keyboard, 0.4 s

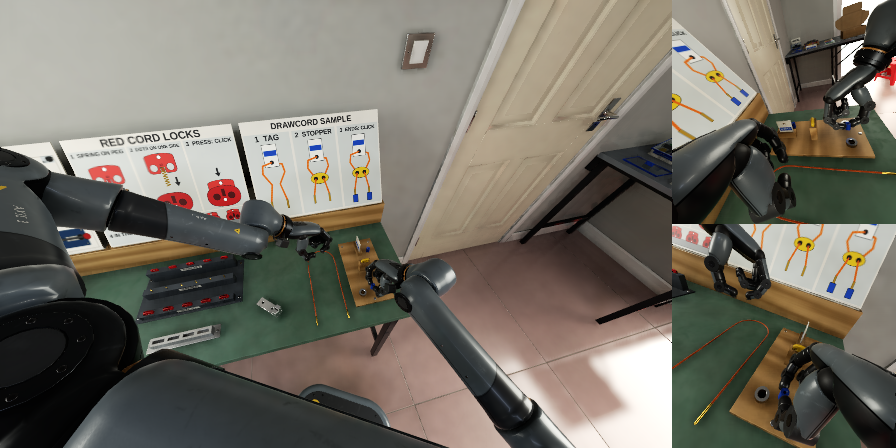R 109 625 301, -32 93 -15, -22 8 97, 0, tips 17 34 107, 25 56 109, 6 44 65, -13 41 58. L -54 563 375, 24 94 -24, -73 1 -68, 5, tips 18 -31 108, 25 -61 109, 6 -44 75, -13 -40 67. Base. Head 15 49. Camera 1455, 0 75 66, 100 0 0

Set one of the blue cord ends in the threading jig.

R> a24 f5 s6 i3 j1
